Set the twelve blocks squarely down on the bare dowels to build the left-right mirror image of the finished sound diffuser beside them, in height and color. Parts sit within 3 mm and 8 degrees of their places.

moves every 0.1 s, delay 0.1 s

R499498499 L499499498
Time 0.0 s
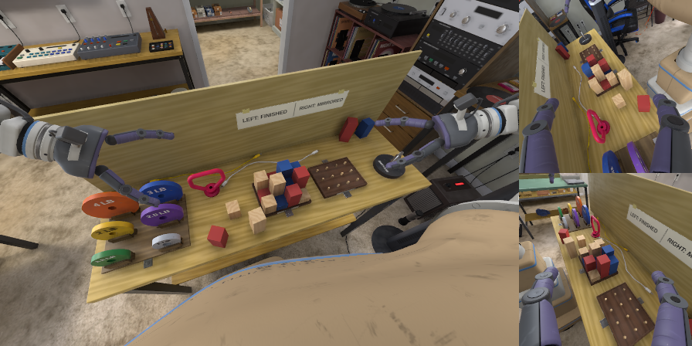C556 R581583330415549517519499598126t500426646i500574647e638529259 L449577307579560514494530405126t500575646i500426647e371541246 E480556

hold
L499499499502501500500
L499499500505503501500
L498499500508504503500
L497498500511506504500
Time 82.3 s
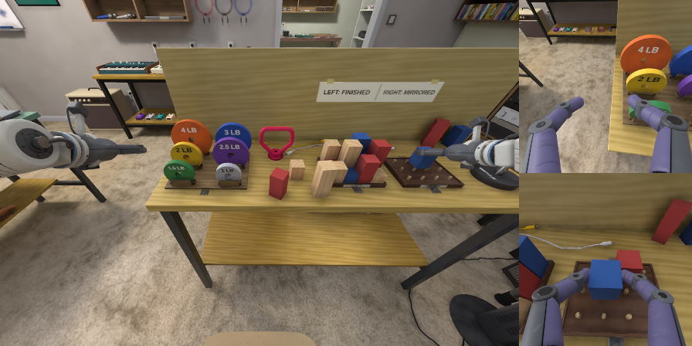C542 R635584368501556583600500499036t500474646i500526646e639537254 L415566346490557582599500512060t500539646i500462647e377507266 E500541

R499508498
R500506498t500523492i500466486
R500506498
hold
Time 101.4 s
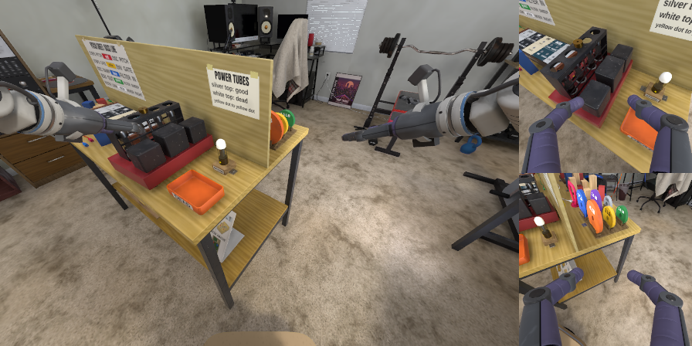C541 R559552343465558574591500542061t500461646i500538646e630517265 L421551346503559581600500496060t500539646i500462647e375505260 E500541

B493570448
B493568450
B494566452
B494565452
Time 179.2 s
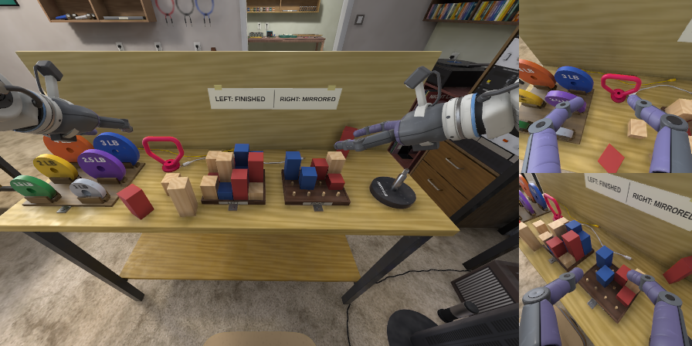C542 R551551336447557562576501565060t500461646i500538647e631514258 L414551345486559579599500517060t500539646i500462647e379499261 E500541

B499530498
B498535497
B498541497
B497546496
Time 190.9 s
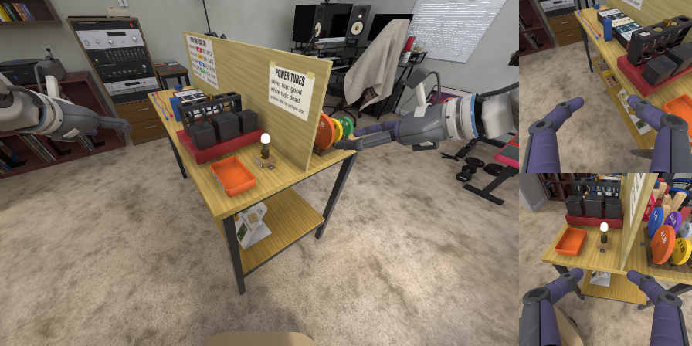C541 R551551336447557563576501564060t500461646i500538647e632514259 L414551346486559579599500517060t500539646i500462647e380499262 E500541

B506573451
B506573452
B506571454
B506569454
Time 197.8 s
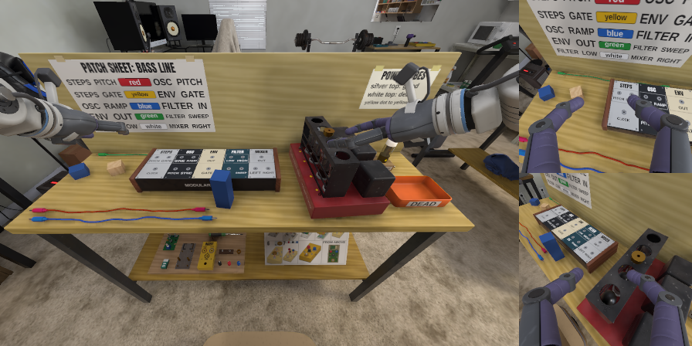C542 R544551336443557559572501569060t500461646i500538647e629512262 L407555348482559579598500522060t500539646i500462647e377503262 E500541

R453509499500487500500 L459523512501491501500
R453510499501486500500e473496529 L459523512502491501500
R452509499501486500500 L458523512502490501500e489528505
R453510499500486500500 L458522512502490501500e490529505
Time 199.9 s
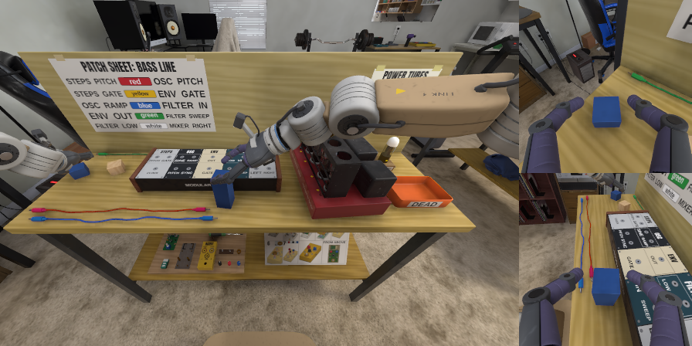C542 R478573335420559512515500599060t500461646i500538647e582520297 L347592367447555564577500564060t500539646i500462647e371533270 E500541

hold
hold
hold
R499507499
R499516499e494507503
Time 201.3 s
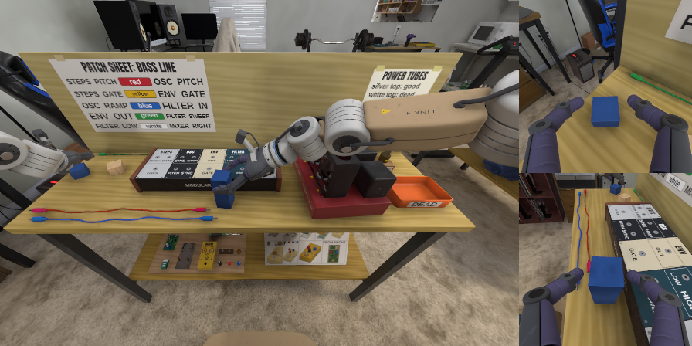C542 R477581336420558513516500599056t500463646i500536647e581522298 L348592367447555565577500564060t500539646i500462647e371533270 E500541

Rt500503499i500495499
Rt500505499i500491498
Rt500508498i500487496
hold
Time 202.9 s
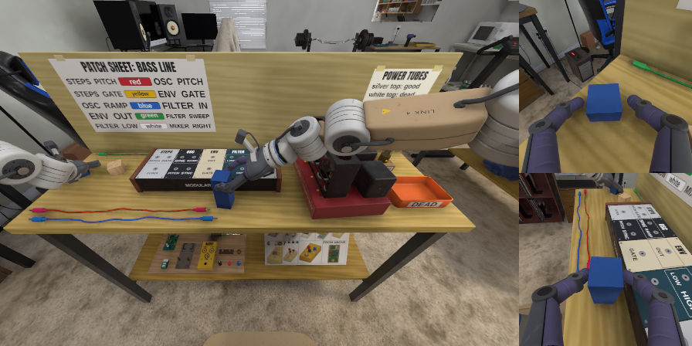C542 R477581336420558513516500599037t500473646i500527647e581522298 L348601367447554565577500563060t500539646i500462647e372537272 E500541

hold
L501498499
Lt500494500i500506500
Lt500488500i500512500
Lt500488500i500512500
Lt500499500i500502500
Lt500495499i500507498
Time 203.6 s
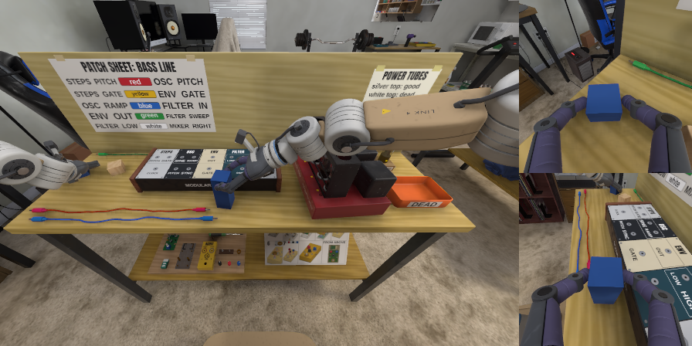C542 R477581336420558513516500599037t500473646i500527647e581522298 L348601367447554565577500563041t500529646i500471647e372537272 E500541

Lt500492498i500512497
Lt500490498i500514497
Lt500491498i500513497
Li500513497
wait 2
R501490498 L506490497500501500500
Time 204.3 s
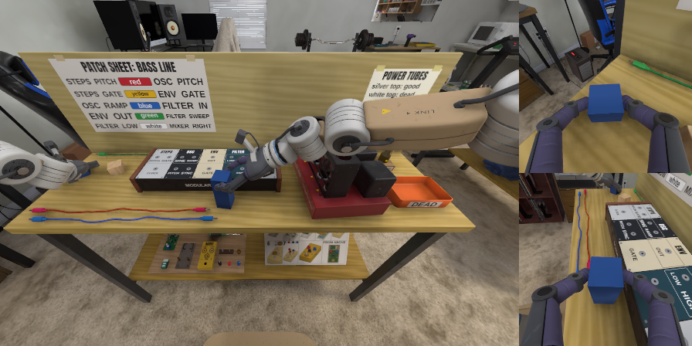C542 R477581336420558513516500599037t500473646i500527647e581522298 L348601367447554565577500563037t500527646i500473646e372537272 E500541

R501479498 L512481495500502500500
R501467499 L521474492500504500500
R502458499 L530470490500507500500
R504450499 L537467488500508500500
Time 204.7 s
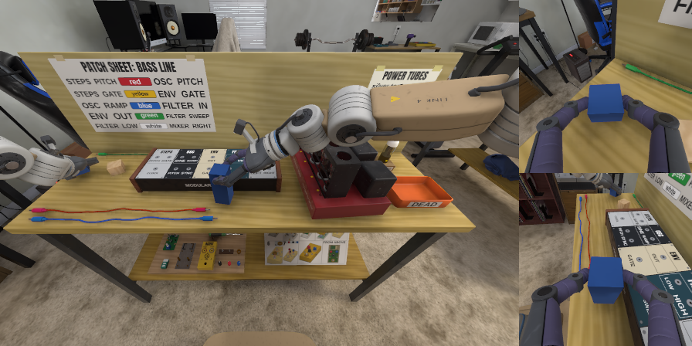C542 R477574335420558513516500599037t500473646i500527647e582518297 L352595366449554567580500561037t500527646i500473646e370534269 E500541

R507448499500502500500 L540466487500509500500
R515451500500505500500 L541467487500509500500
R524455500500507500500 L541467487499509500500
R535463501500511500500 L542466487499509500500e506481502
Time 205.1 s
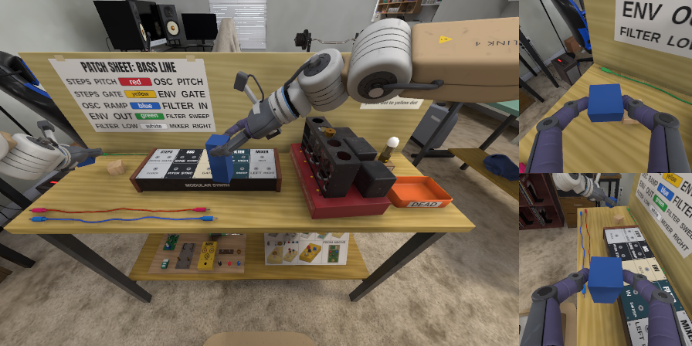C542 R481553336420558516520500598037t500473646i500527647e585507291 L369581361458554573587500550037t500527646i500473646e368529264 E500541

R543472501500514500500 L542466487500509500500e507480503
R547479501500515500500 L541466487500509500500e508481504
R549482502500516500500 L542466487499509499500e510478504
R549485502500515500500 L541468487499509499500e514471503
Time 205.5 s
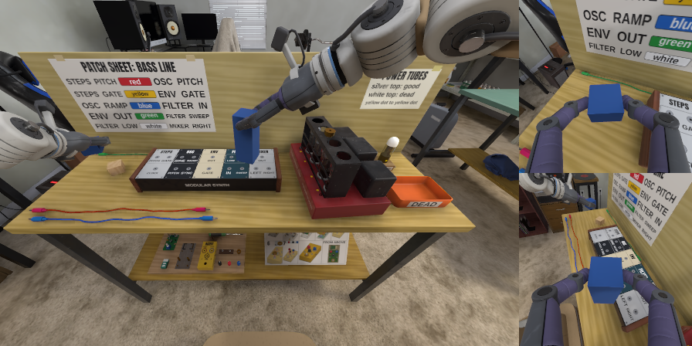C542 R498540337425558532538500592037t500473646i500527647e598500282 L387567356469554578593500537037t500527646i500473646e370521264 E500541

R549484502500515500500 L541467487499509500500e516466500
R550483502499516499500 L540468487500509500500e518464497
R549484501499516499500 L535472488500507500500e516469495
R548484502500516499500 L526478491499506500500e512480497
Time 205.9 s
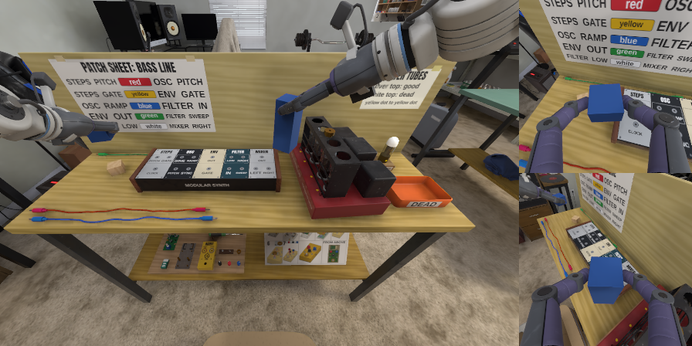C542 R519533339434558548559500581037t500473646i500527647e611497271 L404554350480554582597500524037t500527646i500473646e376507263 E500541

R548484503500517500500 L518485494499504500500
R547484502500516500500 L509492497
R547485502500516499500
R545491502500515499500
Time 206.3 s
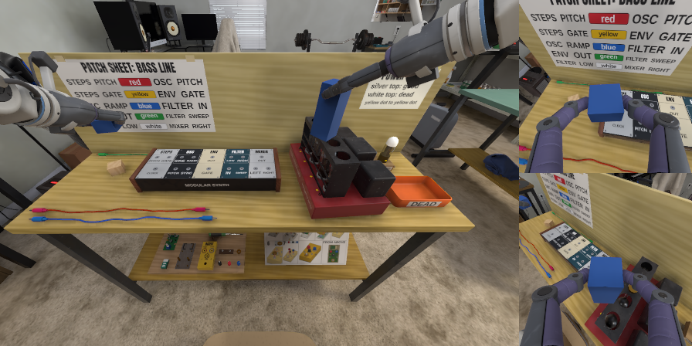C542 R538527340446558561575501566037t500473646i500527647e619497261 L412547348485555582598500518037t500527646i500473646e380501262 E500541

R539498502500514499500
R527507501500509499500
R512511500500504500500
R504508500
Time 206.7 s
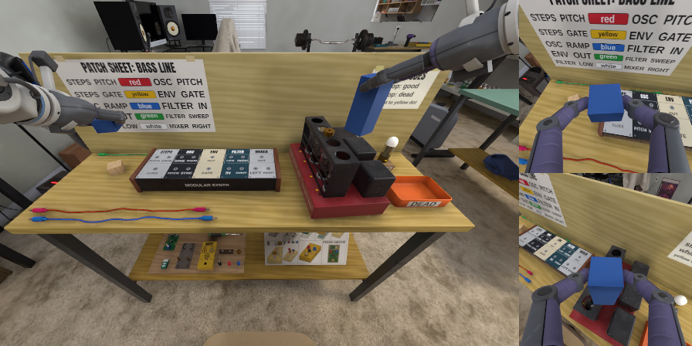C542 R557526342460558571587500549037t500473646i500527647e624499255 L412547348485555582598500518037t500527646i500473646e379501263 E500541

R500501499500501499500
hold
hold
hold
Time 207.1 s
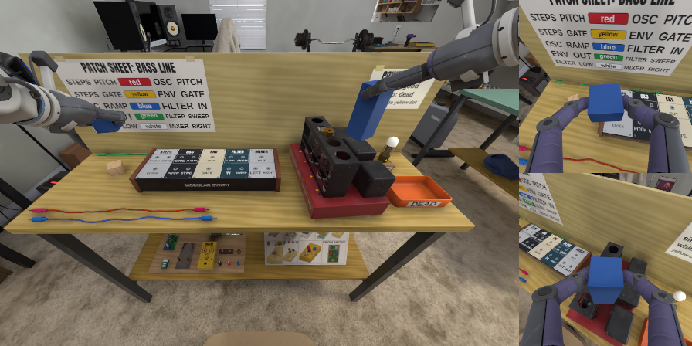C542 R559528342462558572588500547037t500473646i500527647e625500255 L412547348485555582598500518037t500527646i500473646e380501262 E500541

hold
R499499499
L499499499
hold
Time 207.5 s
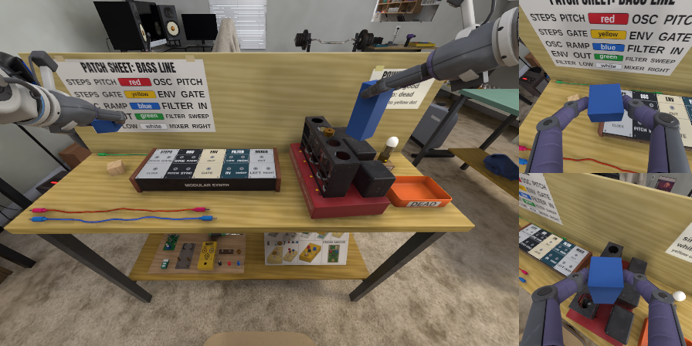C542 R558529342462558572588500547037t500473646i500527647e624500256 L412547348485555582598500518037t500527646i500473646e379501262 E500541

hold
hold
B500499501
B499496502
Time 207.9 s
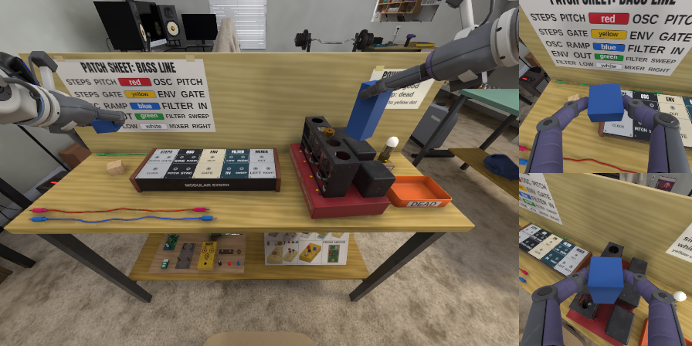C542 R558529342462558572588500547037t500473646i500527647e624500256 L412547348485555582598500518037t500527646i500473646e379501262 E500541

B497491504
B495486507
B493482510
B492477512
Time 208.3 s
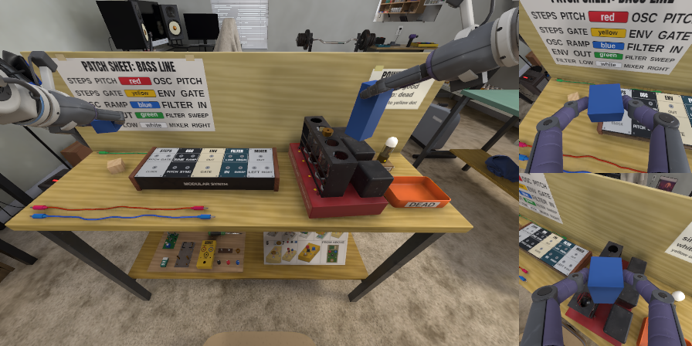C542 R558529342462559572588499547037t500473646i500527647e625500255 L412547348485555582598500518037t500527646i500473646e380501262 E500541

B490472514
R501499499 L501499499 B489468517
B488464519
B486460520
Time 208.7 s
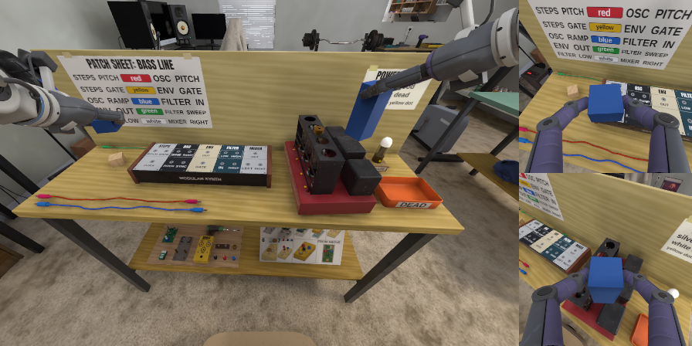C542 R558529342462558572588499547037t500473646i500527647e625500256 L412547348485555582598500518037t500527646i500473646e380501262 E500541

B485456523
B484454525
B483451526
B482447527
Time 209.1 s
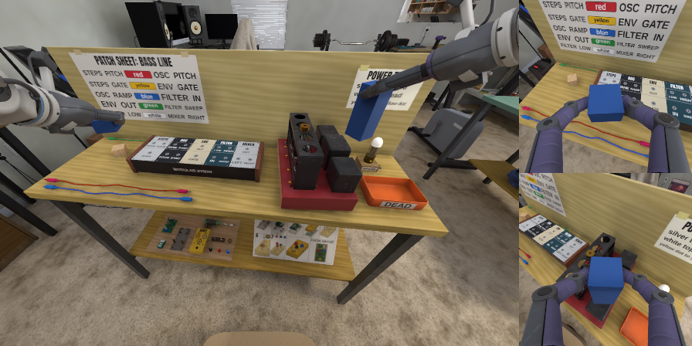C542 R558529342462558572588499547037t500473646i500527647e627500256 L412547348485555582598500518037t500527646i500473646e382501260 E500541

B481444529
B481442530
B480438532
B479437532
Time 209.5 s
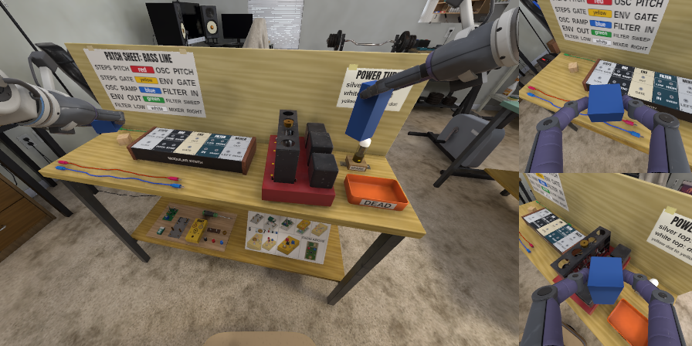C542 R558529342462559572588499547037t500473646i500527647e625500256 L412548348485555582598500518037t500527646i500473646e380501262 E500541

B479436533
B479436533
B479435533
B478434534
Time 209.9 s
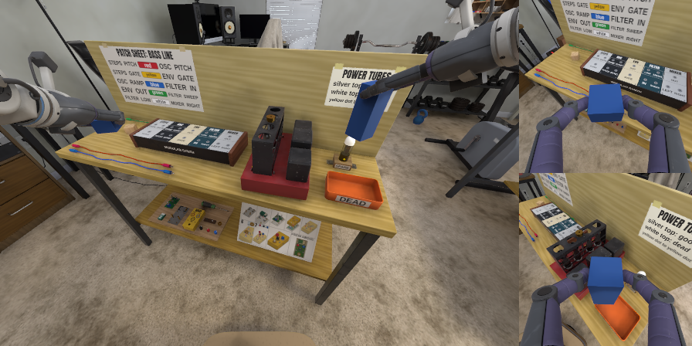C541 R558529342462558572588500547037t500473646i500527647e627500256 L412547348485555582598500518037t500527646i500473646e382501260 E500541

B478435534
B478434534
B479437533
B480438532
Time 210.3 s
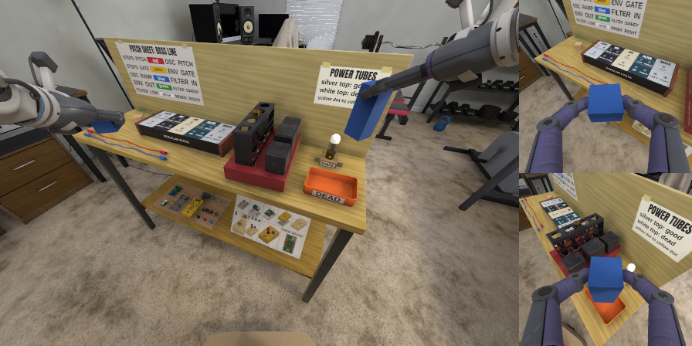C542 R558529342462558572588500547037t500473646i500527647e628500256 L412547348485555582598500518037t500527646i500473646e382501260 E500541

B480438532
B480440531
B481443530
B482444529
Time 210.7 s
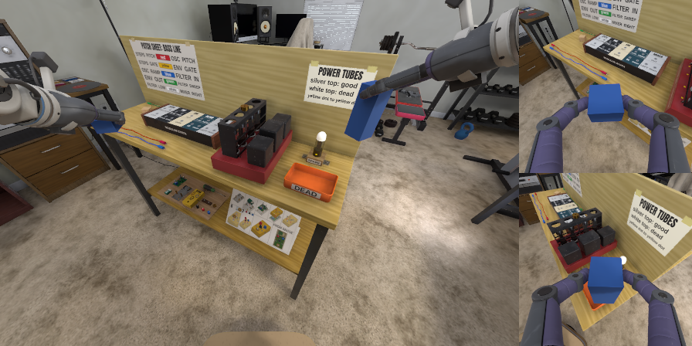C542 R558529342462558572588500547037t500473646i500527647e624500256 L412547348485555582598500518037t500527646i500473646e379501263 E500541

B482447527
B483451525
B484453524
B486457523
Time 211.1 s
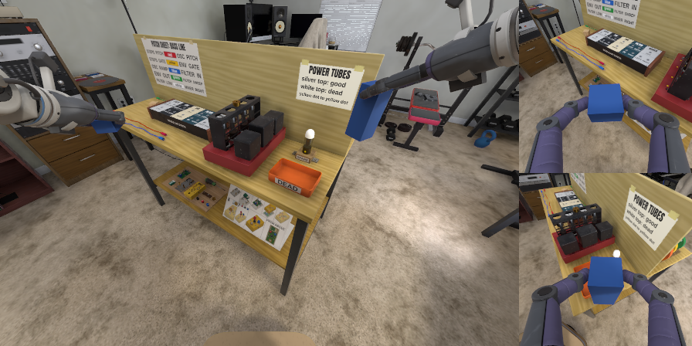C542 R558529342462558572588500547037t500473646i500527647e624500256 L412547348485555582598500518037t500527646i500473646e379501263 E500541

B487461521
B488465518
B489469516
B491473514
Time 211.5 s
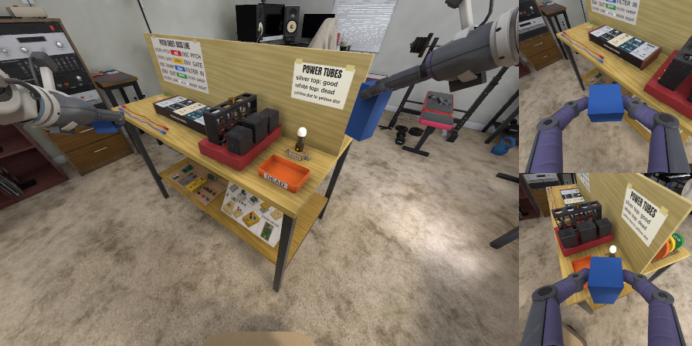C542 R558529342462558572588500547037t500473646i500527647e626500256 L412547348485555582598500518037t500527646i500473646e381501261 E500541

B492478511
B494483509
B496488507
B497492504
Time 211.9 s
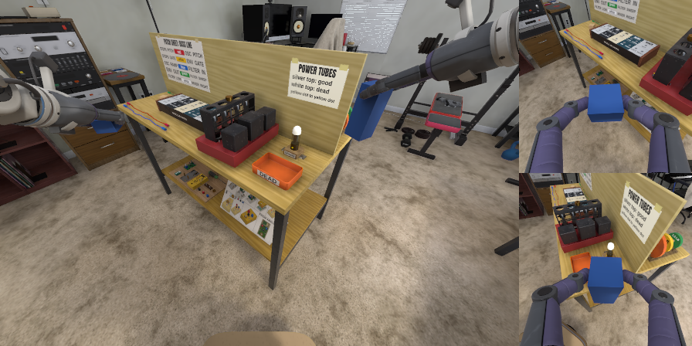C542 R558529342462558572588500547037t500473646i500527647e624500256 L412547348485555582598500518037t500527646i500473646e379501263 E500541

hold
hold
hold
hold
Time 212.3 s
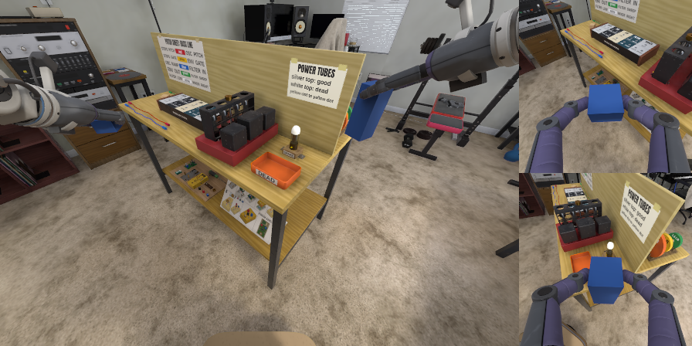C542 R558529342462558572588500547037t500473646i500527647e624500256 L412547348485555582598500518037t500527646i500473646e379501263 E500541

hold
hold
B500499500
B500496502
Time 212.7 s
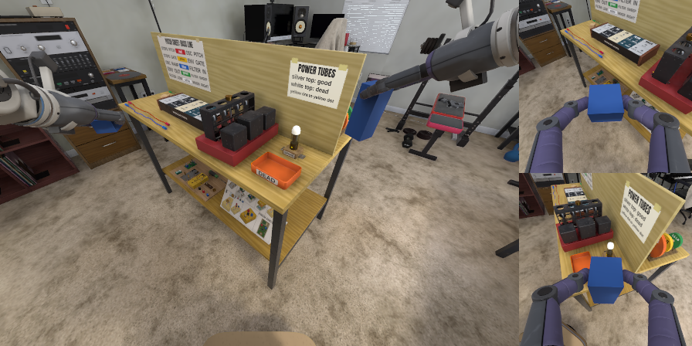C542 R558529342462558572588500547037t500473646i500527647e624500256 L412547348485555582598500518037t500527646i500473646e379501262 E500541

B500491504
B501486506
B501482508
B501478510
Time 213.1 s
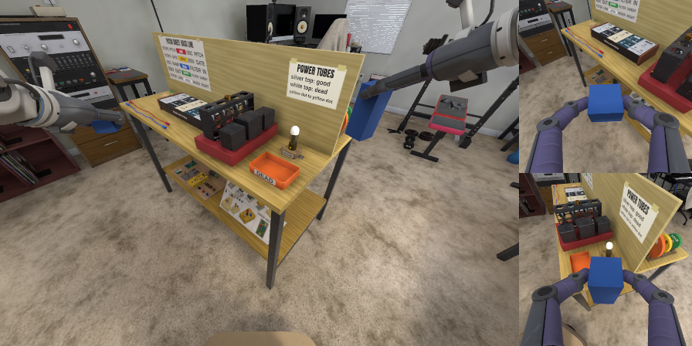C542 R558528342462558572588499547037t500473646i500527647e625500256 L412547348485555582598500518037t500527646i500473646e380501263 E500541

B501473512
B501468514
B502465516
B502461518
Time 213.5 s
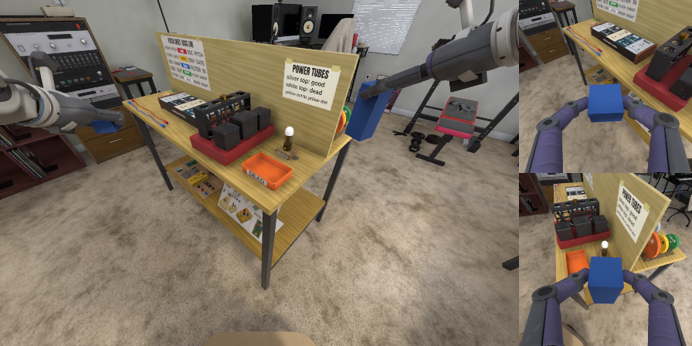C542 R558529342462558572588499547037t500473646i500527647e623500255 L412547348485555582598500518037t500527646i500473646e378501263 E500541

B502457520
B502453521
B503450522
B503447524
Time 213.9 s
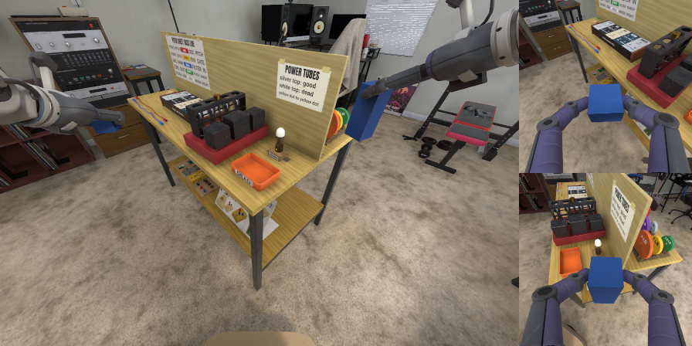C542 R558529342462558572588500547037t500473646i500527647e622500255 L412547348485555582598500518037t500527646i500473646e377501263 E500541

B503442526
B503440527
B504437528
B504434529
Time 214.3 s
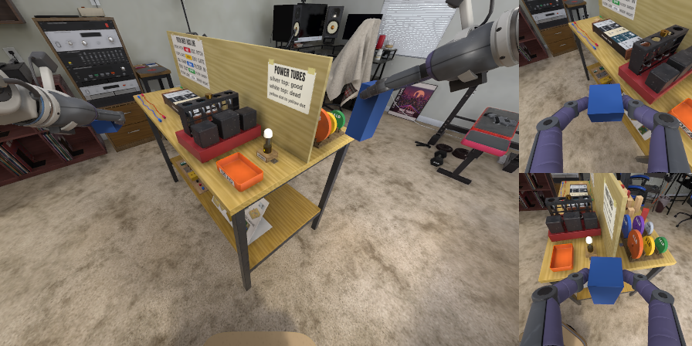C542 R558529342462558572588499547037t500473646i500527647e621500254 L412547348485555582598500518037t500527646i500473646e376501264 E500541

B504433530
B504431531
B505430532
B505428532
